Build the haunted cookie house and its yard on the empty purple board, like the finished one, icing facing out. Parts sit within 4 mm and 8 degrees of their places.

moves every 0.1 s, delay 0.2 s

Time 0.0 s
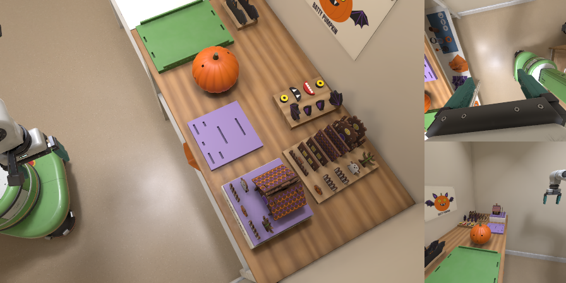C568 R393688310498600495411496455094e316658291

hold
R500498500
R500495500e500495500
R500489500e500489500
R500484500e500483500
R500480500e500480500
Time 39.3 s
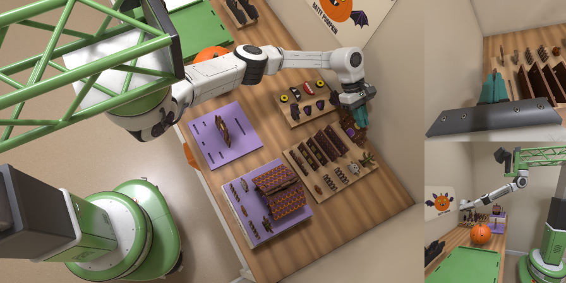C568 R628735359538565434413501450006e525681382

R472459502510509495500
R466469503516514493500
R466480503521519492500
R468488504522522492500e484474520
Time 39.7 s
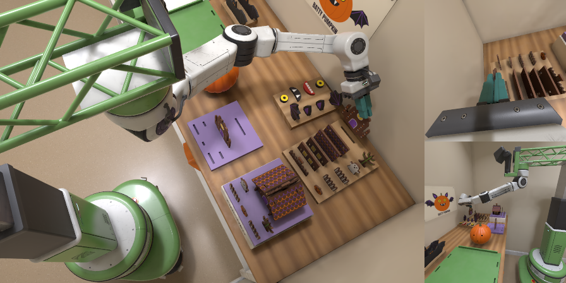C568 R621717360537568437411507455005e517673395

R471492504522523492500e488471517
R472495504522524493500e491474513
R473497504522525495500e492475510
R473498505521525497500
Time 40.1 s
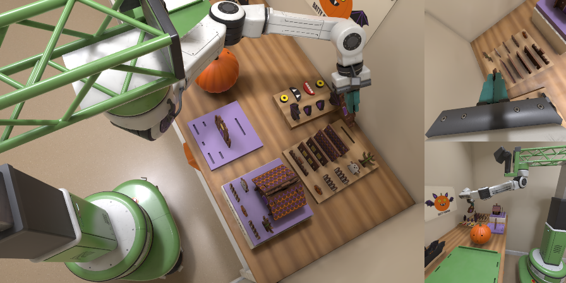C568 R608711361530582450405527488005e509663404

R473498505520526498500
R472499504519526499500
R472499505518527500500e498477504
R472499505517528502500e499475503
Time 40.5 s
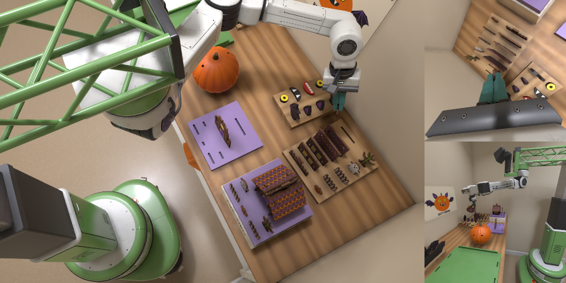C568 R596710363520593468410530532005e506653408

R472500504517528503500
R472500504516528504500
R472499504515528505500e502487500
R472500505515528507500e503493499
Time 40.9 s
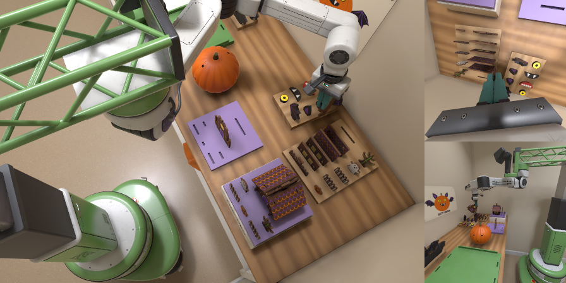C568 R584711365509599488431515571005e505643409

R472500505514528509500
R472499504513528510500
R472499504513527511500
R472499504512527513500
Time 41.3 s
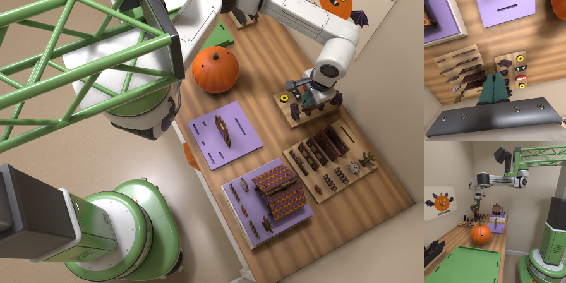C568 R572711367499600507466493594005e506639409

R473499504511527514500e511477492
R472500505510527515500e512475490
R472500505509526517500e513483490
R473501504509525519500e514489490
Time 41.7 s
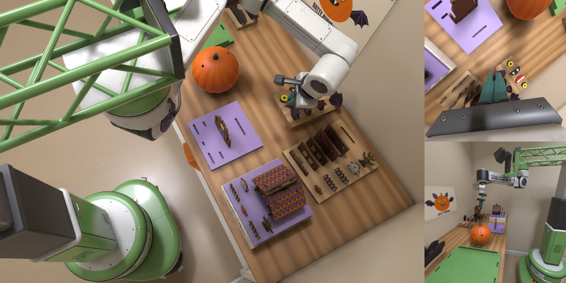C568 R561711369488595527508473596005e509631407

R473501504508525519500
R473503504507524520500
R473503504507523522500
R471506503507522523500
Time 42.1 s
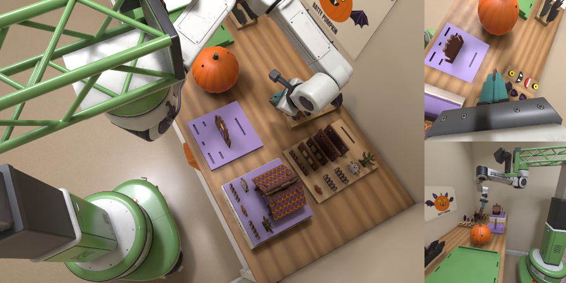C568 R549711371478586546551470581005e515625402

R469510503506521523500
R466520504504518522500e516516490
R465529503503514519500
R473534502502508512500
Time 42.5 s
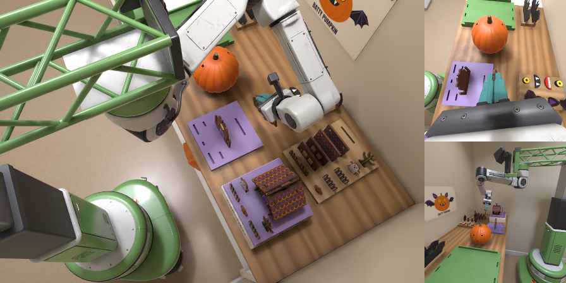C568 R537714373470572562581485557005e522627398

R483535500
R492528500
R497520500
R500510500
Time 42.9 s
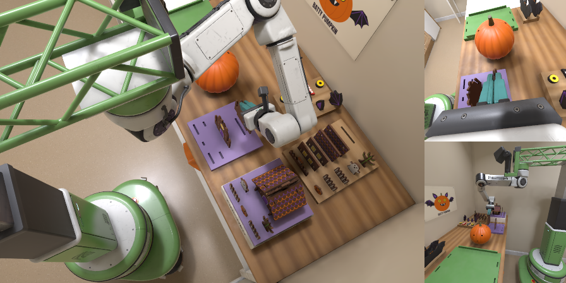C568 R525728374465564569589500545005e526639395

hold
hold
hold
hold
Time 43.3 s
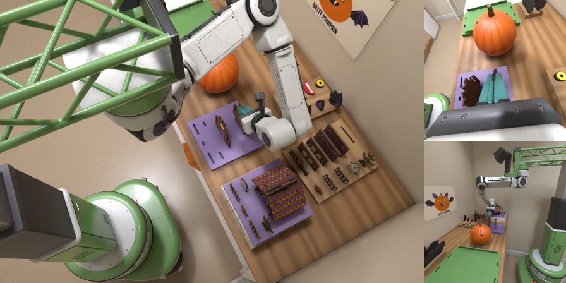C568 R525733374466564568589500545005e526643395

hold
R500500499
R500502499
R500503500
R499504500
R499504500
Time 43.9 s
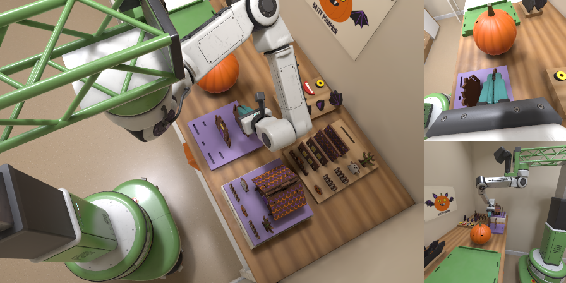C568 R525734373466565568589500545005e526644395

R500505500
R500505500
R500500500
hold
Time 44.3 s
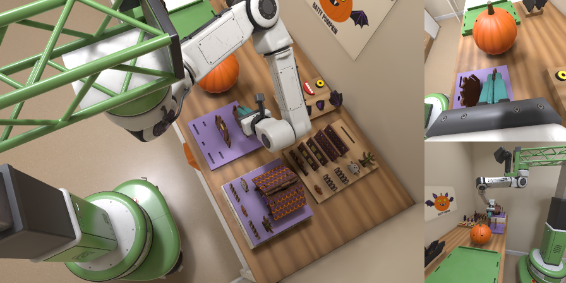C568 R525735373465564568589500545005e526645395

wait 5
R500499500
hold
R500498500
R500499500
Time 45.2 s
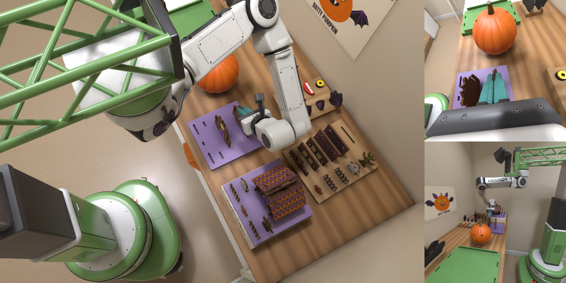C568 R525735373466565568589500545005e526645395

R500501500
R500504500
R500505500
R500505500
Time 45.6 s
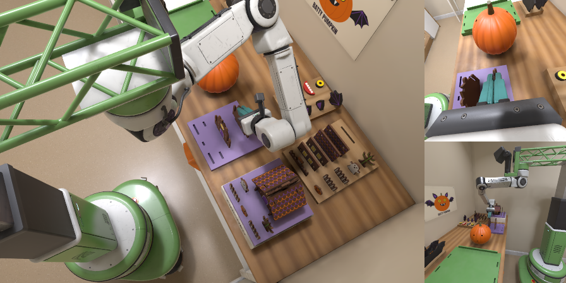C568 R525735374466565568589500545005e526645395

R500505500500501500500
R500505500
R500504500
hold
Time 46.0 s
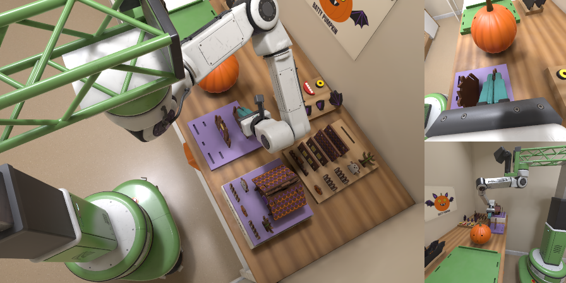C568 R525737374466565569590500544005e526647395

hold
hold
R500500500500500500500
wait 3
R500500500500500500510
hold
hold
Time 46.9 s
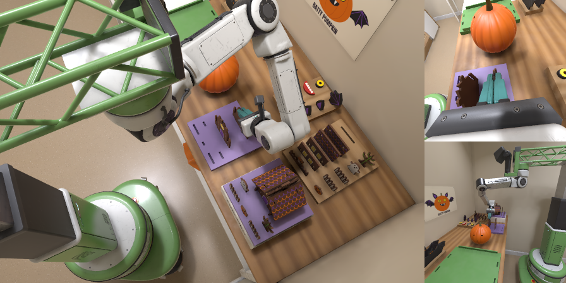C568 R525738373466564569590500544005e527647394

hold
hold
hold
hold
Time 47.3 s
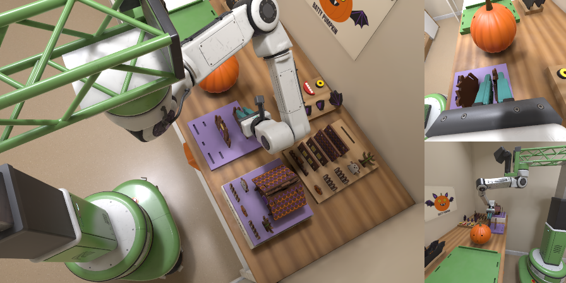C568 R525738374466564569590500544015e527647394

hold
hold
hold
R502495495
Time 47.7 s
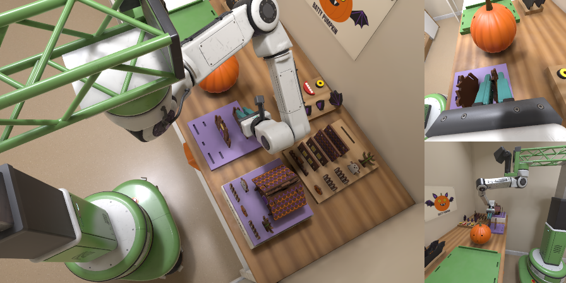C568 R525738374466564569590500544015e527647394

R505490489
R509484482
R514481478499500499500
R524486477495499497500
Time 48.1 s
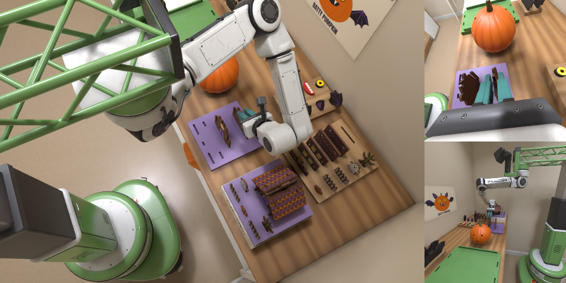C568 R526735371466564569590500544015e528647393

R534494478490499495500
R540502480482499491500e494493506
R542506480475499487500e482493518
R544508481472499484500
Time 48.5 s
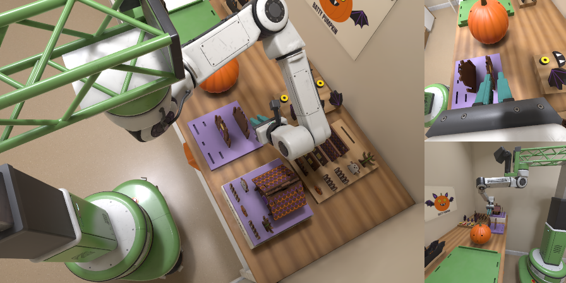C568 R538731361469573561589500545015e531644390

R545508481471499484500
R545507480471499484500
R545506480471499484500e470521520
R545506480470498484500
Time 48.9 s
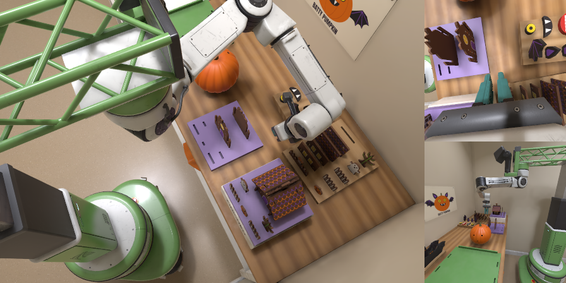C568 R554733354484593532589499547015e522645398

R545505480471498485500
R541507482478499488500
R535511485486499492500
R523513489492500495500
